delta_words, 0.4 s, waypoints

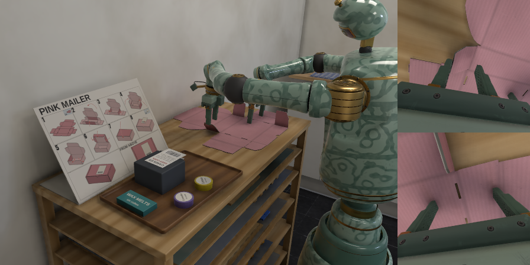R 275 591 1565, -8 100 6, 57 0 82, 110. L 62 542 1401, -3 100 9, 50 -6 86, 46. Base. Camera 606, 1 39 92, 100 -2 0

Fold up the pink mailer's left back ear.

R down 11 tipaway 0 open 1 L left 7 down 9 near 12 tipaway 1 tipright 1 close 2 B500500500
